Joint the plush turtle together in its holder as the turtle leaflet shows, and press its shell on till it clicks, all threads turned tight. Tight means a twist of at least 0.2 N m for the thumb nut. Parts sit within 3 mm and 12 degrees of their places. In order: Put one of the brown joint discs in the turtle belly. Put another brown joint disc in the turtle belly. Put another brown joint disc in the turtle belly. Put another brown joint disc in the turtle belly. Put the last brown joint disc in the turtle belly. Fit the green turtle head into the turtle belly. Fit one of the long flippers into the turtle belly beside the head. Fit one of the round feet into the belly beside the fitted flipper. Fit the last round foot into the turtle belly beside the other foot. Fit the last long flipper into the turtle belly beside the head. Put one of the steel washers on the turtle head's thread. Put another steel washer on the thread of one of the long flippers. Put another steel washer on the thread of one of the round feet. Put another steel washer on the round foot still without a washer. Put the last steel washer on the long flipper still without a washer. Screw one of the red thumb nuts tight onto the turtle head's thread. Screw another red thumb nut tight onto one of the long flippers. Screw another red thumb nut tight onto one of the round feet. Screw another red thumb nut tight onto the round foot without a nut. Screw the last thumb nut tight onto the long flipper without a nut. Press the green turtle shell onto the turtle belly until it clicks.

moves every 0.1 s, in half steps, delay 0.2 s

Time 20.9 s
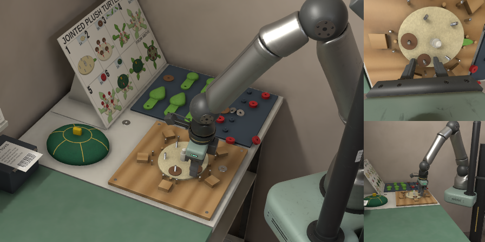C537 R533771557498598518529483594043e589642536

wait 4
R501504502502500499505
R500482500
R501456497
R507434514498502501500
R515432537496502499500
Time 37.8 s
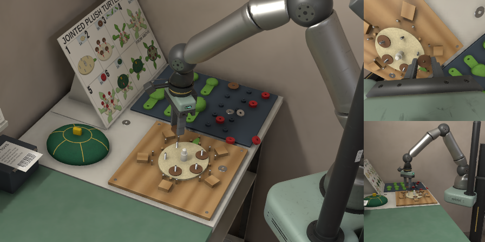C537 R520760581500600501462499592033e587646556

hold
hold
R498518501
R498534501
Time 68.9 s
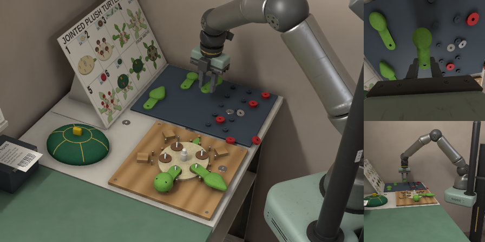C537 R542761632500600500580501441027e579653562

R494488394500526500500
R497488395499526498500
R495488396499526498500
R494486394500526500500
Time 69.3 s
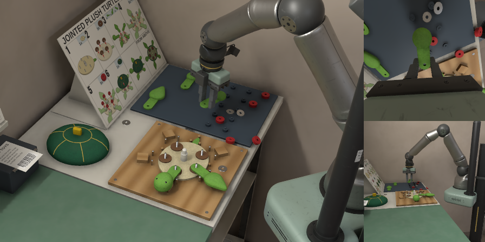C537 R541758608500600500567501426027e584646546

R494488394500528500500
R494492394498528501500
R495498402498526501500
R497520431500520500500
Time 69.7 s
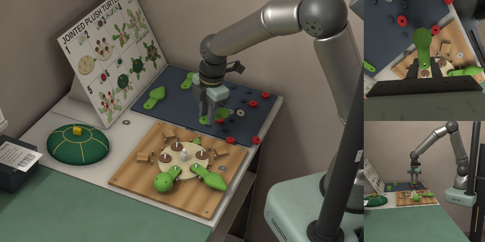C537 R540755585500600501550501413027e593640534

R497538467500514500500
R498530488
R501510496500502500500
hold
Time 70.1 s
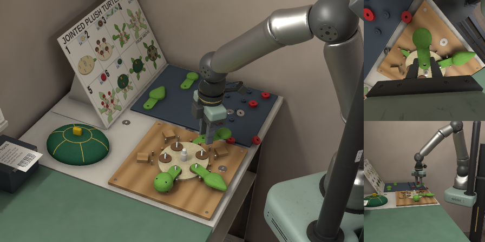C537 R539761572500600500538500407027e592641530

hold
R501518502
R499534503
R499534503
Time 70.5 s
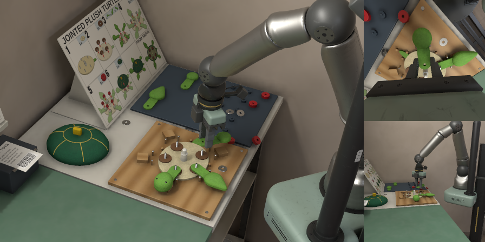C537 R539761572500600501537501407027e591642530

R500524500
R502512499
hold
hold
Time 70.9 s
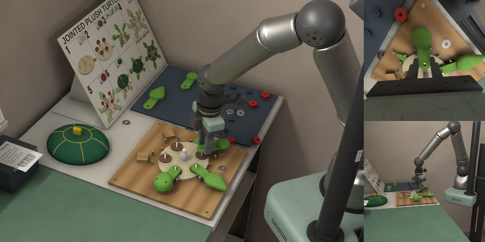C537 R539768572500600501537500407027e587644531

hold
R500508500
R500514500
R499516498500504500500
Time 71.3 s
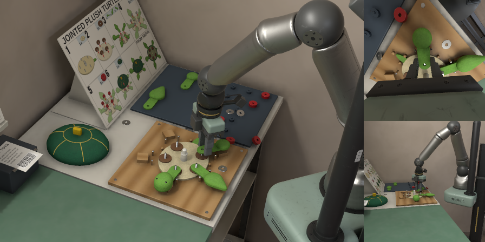C537 R539768572500600501538501407027e586644531

R499514498500508500510
R500508500
hold
hold
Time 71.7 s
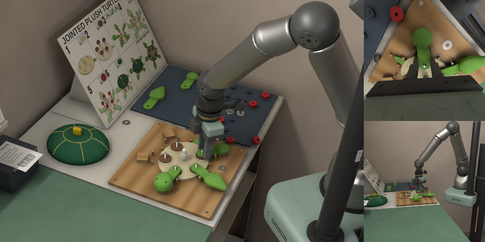C537 R539771572500600501534500406037e584645531

hold
hold
R499472503498500501505
R499446509498496501500
R496450544500486500500e514490510
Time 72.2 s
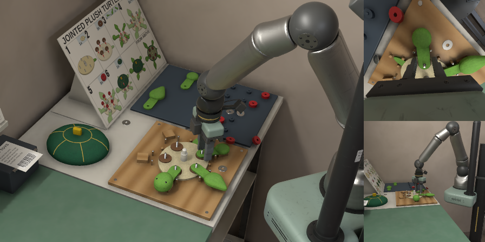C537 R539771572500600500534500406041e586644531

R488472581501478497500e485508529
R485490603499474498500e466518548
R487498608500472500500
R486504609500472500500
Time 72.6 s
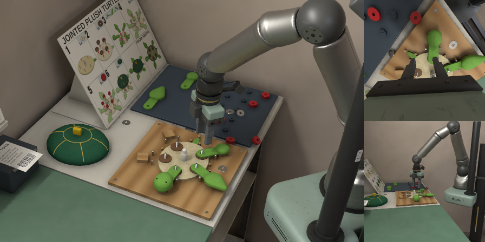C537 R537761588500600500548500412042e585645537

R485504607500472500500
R485504609500472500500
R485504609501472502500
R485504609501472502500
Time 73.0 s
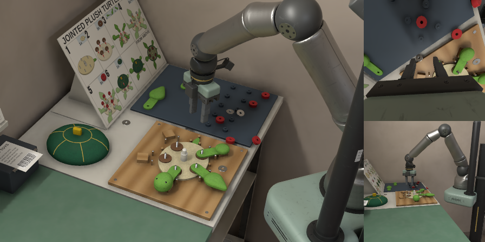C537 R534762609501600500564499423042e576651551

R485502609500472500500
R485504607500474500500
R485504607501474502500
R485502609501472502500e485558573
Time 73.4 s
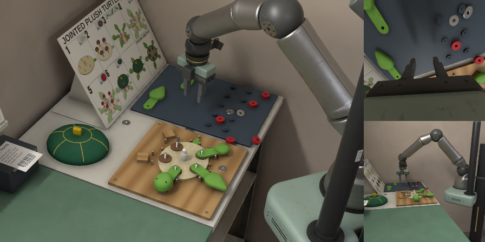C537 R531763633501600499579499438042e572661568

R486506605502472499500
R488516581502478499500
R493522551501486502500
R496516525501492502500
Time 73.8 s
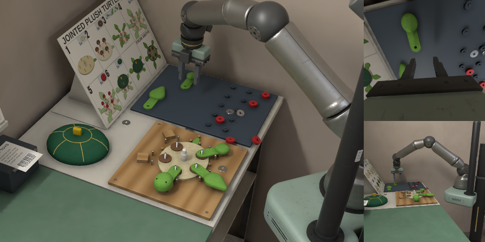C537 R528765657501600500590499457042e569674584

hold
hold
hold
R500520500
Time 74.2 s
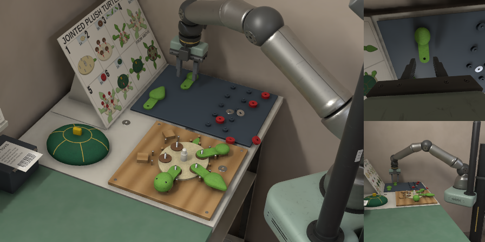C537 R527767661500600500592500461042e569677587

R501538502
R499540503
R500530500
R500518500
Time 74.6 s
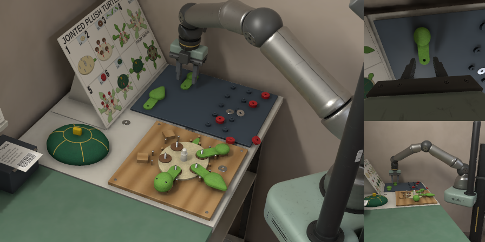C537 R527773661500600500592500461042e568680588

hold
hold
R502500499500500500460
R502500499500500500460
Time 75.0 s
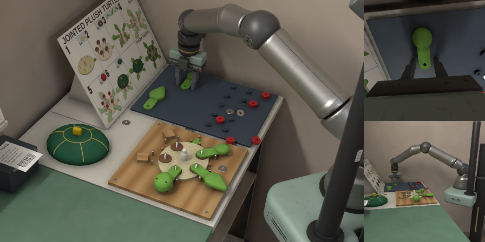C537 R527775661500600500592500460042e567681588

R500500500500500500463
hold
hold
hold
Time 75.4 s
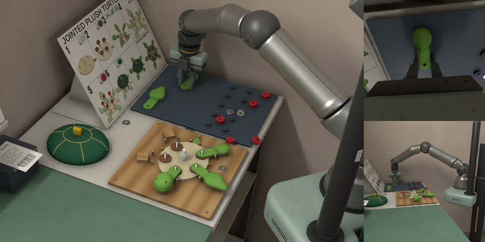C537 R527775661500600500592500461027e568681588

R500472500
R500446494500498500500
R497438467500488500500
R492448435500478500500
R490464410500472500500
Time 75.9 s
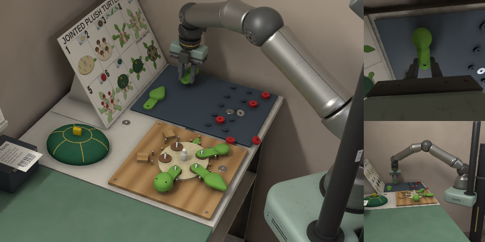C537 R527766658500600500593500464027e569675585

R491480401499472498500
R491488397499472498500
R491488395500472500500
R489486396500474500500
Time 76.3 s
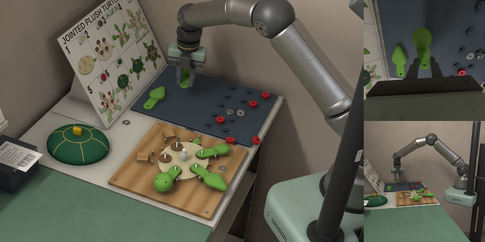C537 R525760637500600501599500485027e573661571

R489486396499474498500
R489488396497472499500
R491488397497472499500e519470447
R491488397500474500500
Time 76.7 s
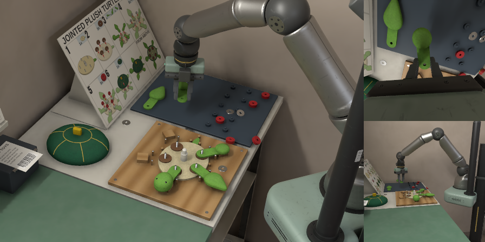C537 R523758614500600500600500506027e578652559

R489488396500474500500
R489492398500472500500
R489500404500474500500
R493520432499480498500
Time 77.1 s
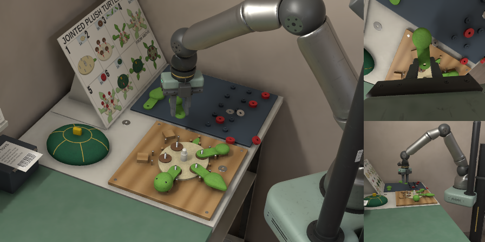C537 R520755588499600501596500529027e583647548

R497538467497486499500
R500530489498492501500
R501510497
hold
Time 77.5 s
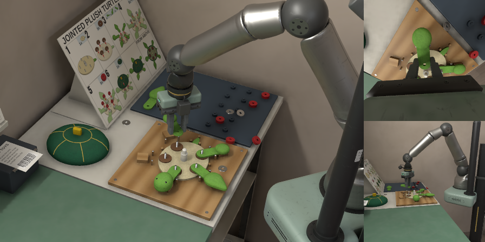C537 R520761581500600500593500538027e582647546

hold
hold
R500518500500502500500
R498534501
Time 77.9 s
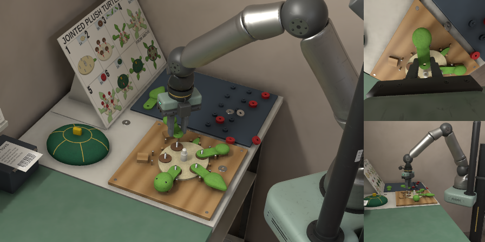C537 R520761581500600500593500538027e582647546

R498534501500502500500
R500522500
R500512500
hold
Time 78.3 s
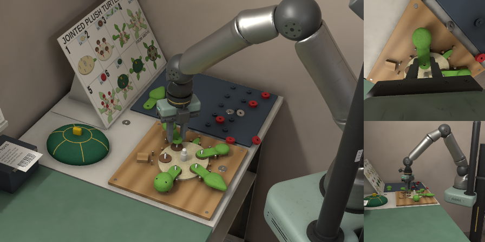C537 R519767581500600500593500536027e578649547

hold
hold
R502506499
R502514499
R500516500500504500500
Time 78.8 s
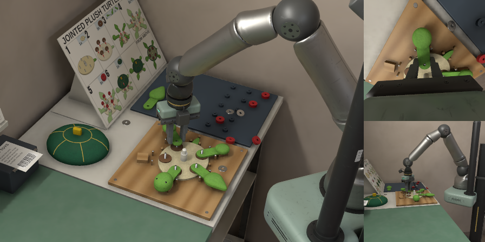C537 R520768581500600500593500536027e578650547

R498514501500508500510
hold
R500502500
hold
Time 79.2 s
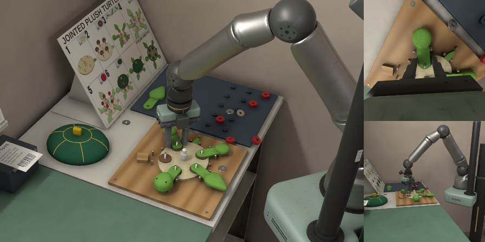C537 R519771581500600500594500533037e576651547

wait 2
R500474500500502500505
R498450505500504500500
R486452533500516500500
R475468560500528500500
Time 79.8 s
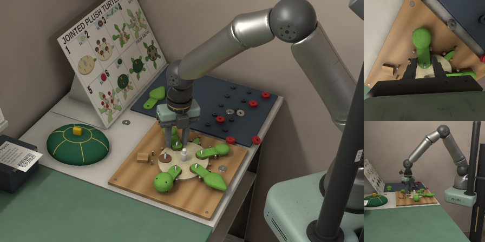C537 R519767581500600500595500532042e579649546

R468486577500534500500
R464498585500536500500
R463504587500534500500
R464504589500534500500e457548534
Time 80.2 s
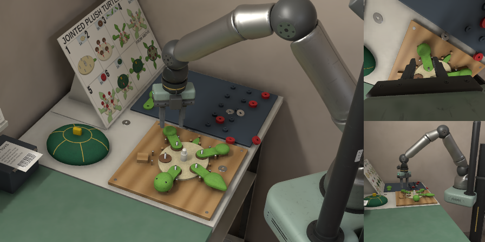C537 R513761597500600500600500508042e574654552

R465502587500534500500
R462504585502534499500
R465504587503534501500
R465506582501534502500
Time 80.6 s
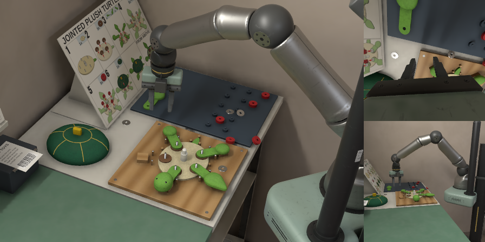C537 R505762616501600500598499481042e564666560

R473518562501528502500
R484528538500520500500
R493520515500510500500
R498508507
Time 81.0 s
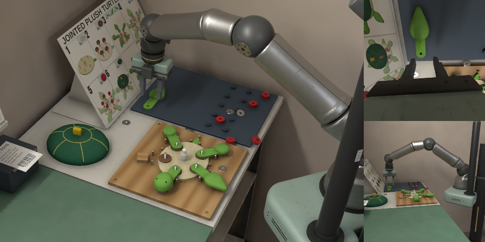C537 R499766630501600500592499461042e559677570

hold
hold
R500520500
R501538502501498502500
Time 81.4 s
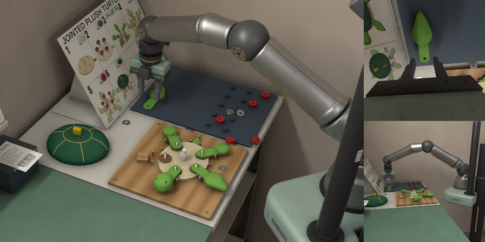C537 R498767631500600500592500460042e558678570

R501542502
R500530500500498500500
R499516498
R500506500
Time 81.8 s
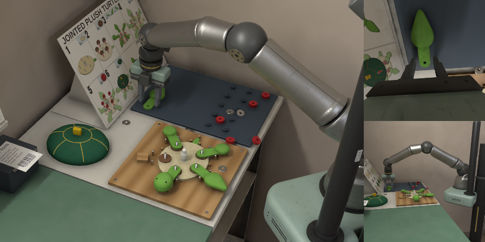C537 R499774631500600500592500461042e557681571

hold
R500500500500500500460
R500500500500500500460
R500500500500500500467
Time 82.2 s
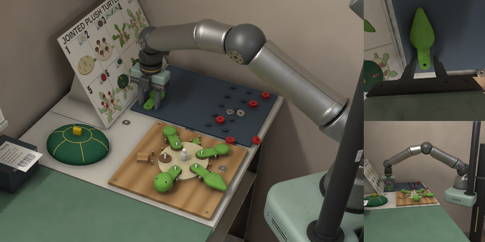C537 R499775631500600500592500461042e557682571

hold
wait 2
R500472500500498500500
R501442496500490500500
R503424480500464500500
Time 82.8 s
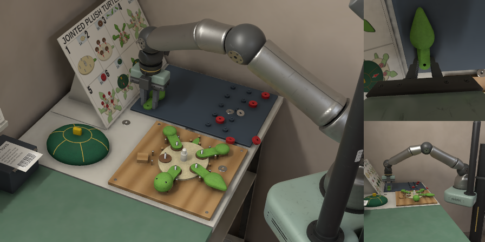C537 R499775631500600500592500461027e557681571

R507426459500436500500
R514448431500426500500
R516478407499424498500
R517492398499424498500e531446449
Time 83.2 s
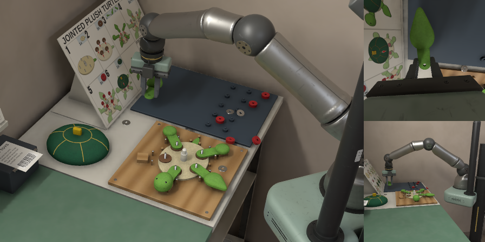C537 R500759625499600500600501495027e564668566

R517494398500424500500
R519494398500424500500
R519496398499424498500
R517494398499424498500
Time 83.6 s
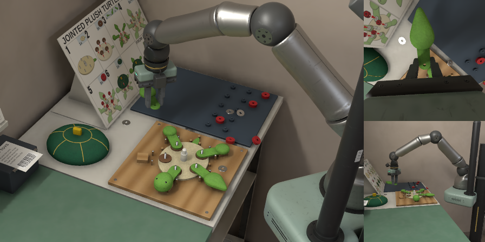C537 R504757600499600500582500557027e572656556

R517494398500424500500
R518496400500426500500
R517500405499428498500
R513518430499440498500
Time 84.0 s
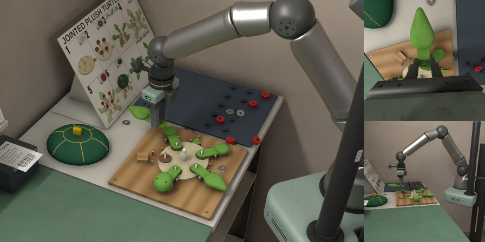C537 R508756577499600500537500593027e580649549

R507532459500456500500
R502526482498476501500
hold
hold
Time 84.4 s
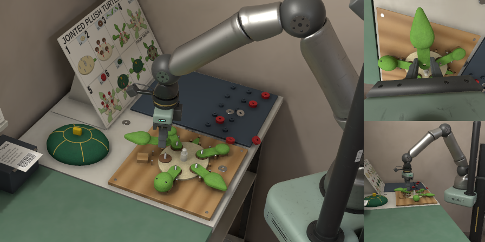C537 R510760567500600500504500600027e581648548

hold
R500516500
R500534500
R500534500
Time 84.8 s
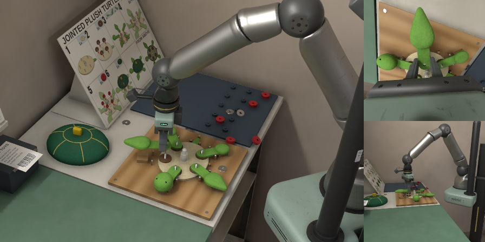C537 R510761566500600500503500600027e580649548

R500524500
hold
R500504500
hold
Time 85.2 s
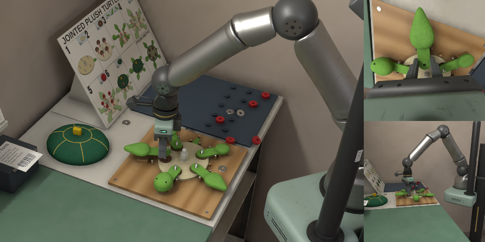C537 R510768566500600500503500600027e577651549

hold
R500508500
R501514502500502500500
R501516502500506500500
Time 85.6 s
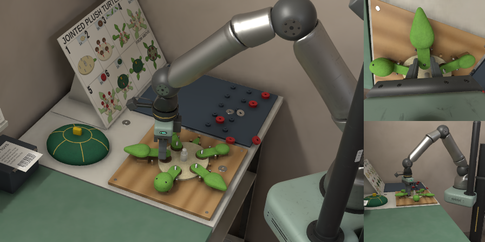C537 R510769566500600500503500600027e577651549

R500512500500510500510
R500508500
hold
R500500500
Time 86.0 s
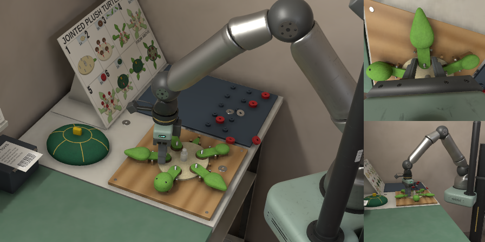C537 R510771567500600500508500600037e575652549

hold
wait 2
R500474500
R504446499
R522428496
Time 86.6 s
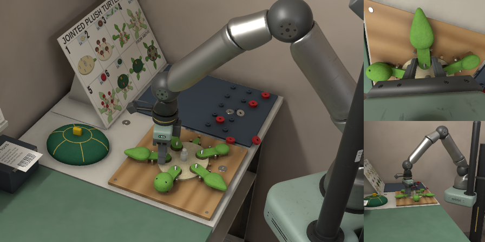C537 R510769567500600500508500600037e577651549

R545430495
R571460492
R593494488e565464481
R604508487
